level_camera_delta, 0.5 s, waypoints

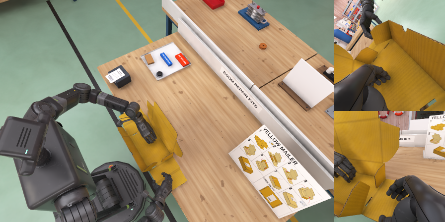R -27 1211 211, -32 75 58, 80 -11 58, 46, tips 15 16 124, 21 77 125, 4 78 125, -12 78 121, -28 80 109. L -109 1243 474, 16 98 8, -49 1 87, 78, tips 15 0 124, 20 -92 125, 4 -93 125, -12 -94 122, -28 -95 107. Base. Camera 2060, 1 89 46, 100 -1 0

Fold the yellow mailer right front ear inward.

R391519468479512454501t500500500i500500500l500501500 L497519500500500501485t503492502i501498501m500500500r500500500l500500500 B500500500
